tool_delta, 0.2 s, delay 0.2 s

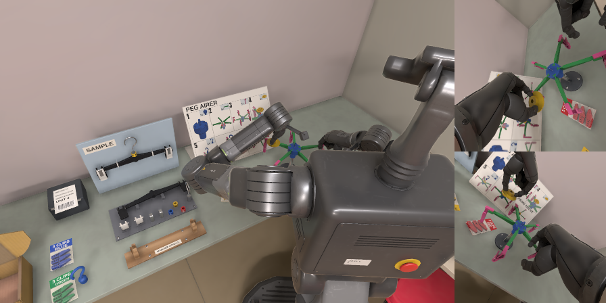R 388 716 762, -7 98 20, -54 -20 81, 19, tips 15 23 124, 15 71 126, 7 44 74, -10 40 66, -22 39 60. L 195 693 814, -20 97 16, -54 3 -84, 11, tips 15 -29 124, 16 -65 125, 6 -44 68, -10 -42 60, -21 -41 55. Base. Camera 1709, 1 68 73, 100 -1 0

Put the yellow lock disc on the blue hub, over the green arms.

R499500500500500500501t500500500i500500500m500500500r500500500l500500500 L557431497504501529489t501494499i501506499m500500499r500500498l500500499 B500500500
